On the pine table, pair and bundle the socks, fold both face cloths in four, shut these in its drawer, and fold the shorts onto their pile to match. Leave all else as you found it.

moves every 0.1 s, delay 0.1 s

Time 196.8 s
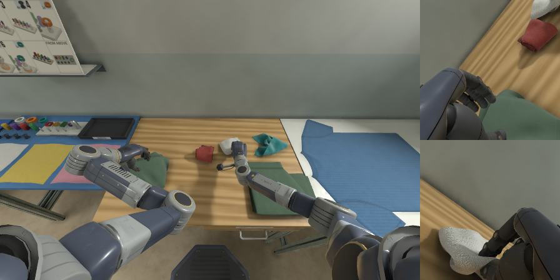C549 R533668380501579561500439579002t510529623i521544624m507549627r487548622l472549609e586615278 L427637336503600507458508410040t515481624i521426626m504426625r487425622l473423609e475616282 E500549

R499506489
R500505490
R500505491
R500504491
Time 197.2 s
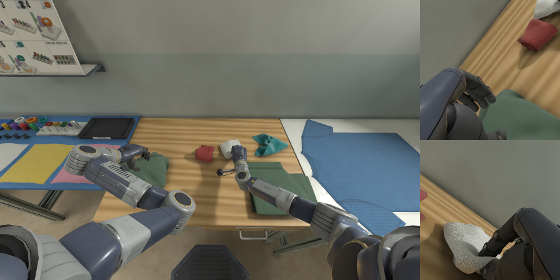C549 R533671376500579561500439579002t510529623i521544624m507549627r487548622l472549609e587617274 L427637336503600507458508410040t515481624i521426626m504426625r487425622l473423609e475616282 E500549

R500504492
R500503494
R500502496
hold
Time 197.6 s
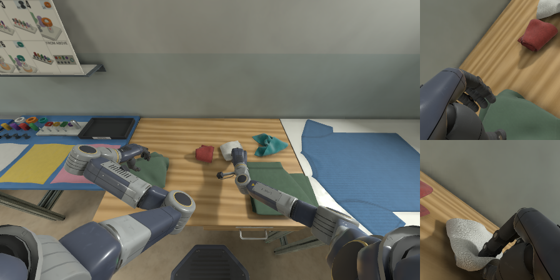C549 R533672373500579562500438579002t510529623i521544624m507549627r487548622l472549609e587618273 L427637336503600507458508410040t515481624i521426626m504426625r487425622l473423609e475616282 E500549

hold
Rt508531489i498485492
Rt507523493i499495497m498496496r499506501l499506501
Rt506505499i500514502m498513500r499516501l498515501
Rt505491501i500525502m498524499r500524500l499522501
Rt506487502i500523501m499521499r500521500l501521499
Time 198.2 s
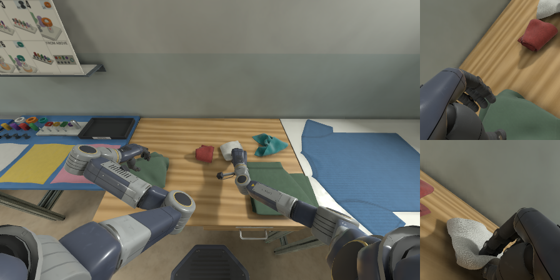C549 R533673373500579561500439579005t510531623i521549625m505553626r487554623l471555610e587618272 L427637337503600507458508410040t515481624i521426626m504426625r487425622l473423609e475616282 E500549

Rt503486502i500521499m499515499r501510499l502513499
Rt501495500i500509499m500505499r501505499l502506499
Ri500503500
Rt500498500i500498500
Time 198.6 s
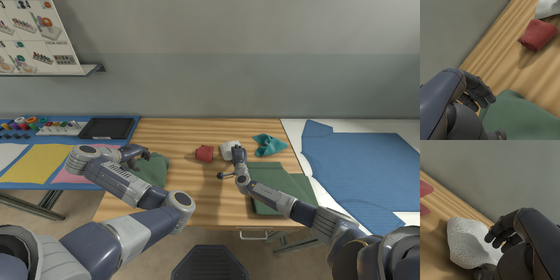C549 R533673373500579561500439579040t515520624i521576625m504575625r487573622l472576610e587618272 L427637336503600507458508410040t515481624i521426626m504426625r487425622l473423609e475616282 E500549

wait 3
Rt500498500
R500499499
hold
hold
R500499498t499498501
hold
hold
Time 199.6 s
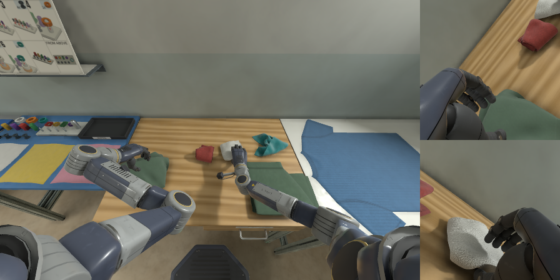C549 R533672373500579561500439579040t515519624i521574625m504575625r488575621l473576610e587618272 L427637336503600507458508410040t515481624i521426626m504426625r487425622l473423609e475616282 E500549

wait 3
R500499497
R500498495
R500496491
R500494489t500499499
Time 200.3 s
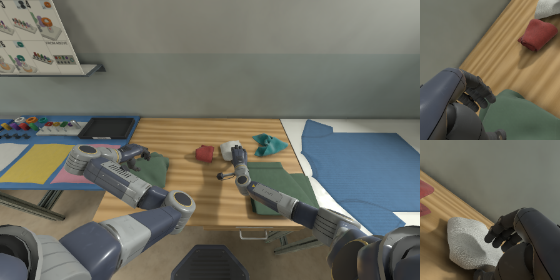C549 R533672372500579561500439579041t515518625i521574625m504575625r488575621l473576610e587618271 L427637336503600507458508410040t515481624i521426626m504426625r487425622l473423609e475616282 E500549

R500493488t500501499
R500491487
R499490487e507498494
R500490487
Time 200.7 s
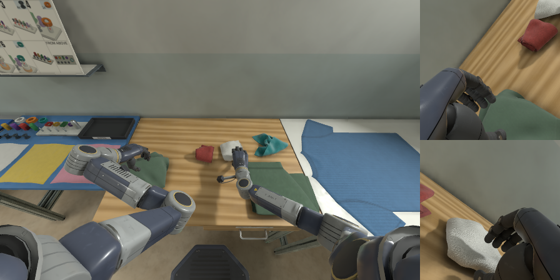C549 R533669366500579561500439579041t515519624i521574625m504575625r488575621l473576610e591618266 L427637336503600507458508410040t515481624i521426626m504426625r487425622l473423609e475616282 E500549

R501489488498500500500
R501487489496500500500
R505485490492500500500
R510484490488500500500
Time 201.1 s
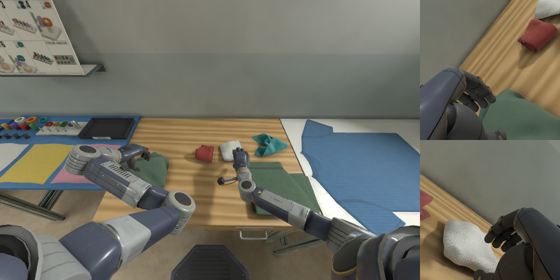C549 R533664362500581559500441581041t515519624i521574625m504575625r488575621l473576610e594617264 L427637337503600507458508410040t515481624i521426626m504426625r487425622l473423609e475616282 E500549

R515482490486500500500
R519479490485500500500e526472511
R522478490485500500500e527466513
R522480491487500500500e524465511
